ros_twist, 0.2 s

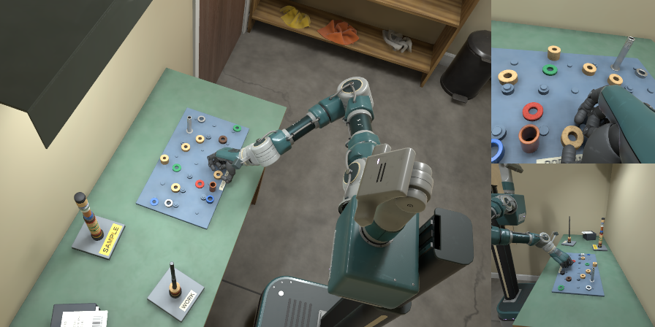R 467 -279 16, 22 34 -91, 84 -55 0, 18, tips 17 23 107, 17 69 108, 6 43 74, -10 40 66, -22 40 59. Camera 335 460 1332, 3 -52 -85, -97 -22 10

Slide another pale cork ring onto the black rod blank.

twist: {linear: {x: -0.001, y: 0.001, z: -0.011}, angular: {x: 0.00, y: 0.00, z: 0.00}}
gripper: {position: 0.017}
thumb: {thumb_x: -0.004, thumb_y: -0.014, thumb_z: -0.005}
index: {index_x: -0.001, index_y: -0.009, index_z: -0.002}
middle: {middle_x: 0.000, middle_y: 0.000, middle_z: 0.000}
ring: {ring_x: 0.000, ring_y: 0.000, ring_z: 0.000}
little: {little_x: 0.000, little_y: 0.000, little_z: 0.000}
